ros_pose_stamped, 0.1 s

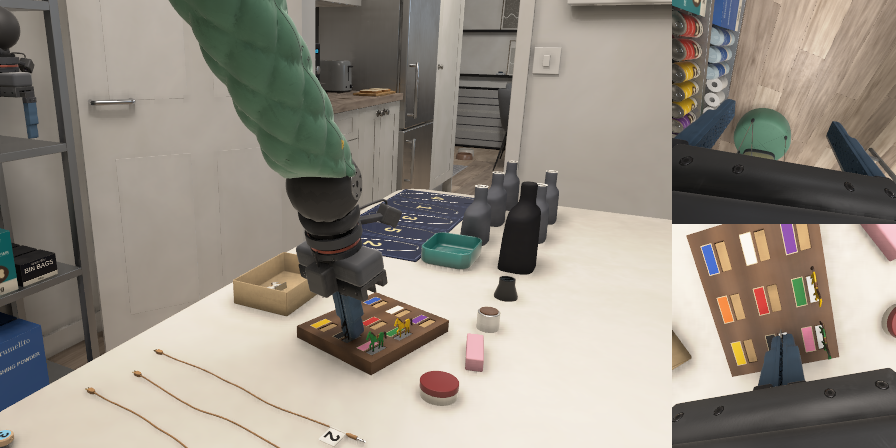R 463 -897 36, 23 -11 -97, -42 -91 0, 1. L 730 -37 210, 0 0 -100, 0 -100 0, 110. Camera -209 -1116 393, 90 33 -29, 34 -94 1
right_pose: {position: {x: 0.4635, y: -0.8971, z: 0.0357}, orientation: {x: 0.969, y: -0.211, z: 0.126, w: 0.029}}
right_gripper: {position: 0.0012}
left_pose: {position: {x: 0.7301, y: -0.0366, z: 0.2096}, orientation: {x: -1.000, y: 0.000, z: 0.001, w: 0.001}}
left_gripper: {position: 0.1100}

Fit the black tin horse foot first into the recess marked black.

right_pose: {position: {x: 0.4631, y: -0.8968, z: 0.0346}, orientation: {x: 0.969, y: -0.210, z: 0.126, w: 0.029}}
right_gripper: {position: 0.0215}
left_pose: {position: {x: 0.7300, y: -0.0369, z: 0.2097}, orientation: {x: -1.000, y: 0.000, z: 0.000, w: 0.001}}
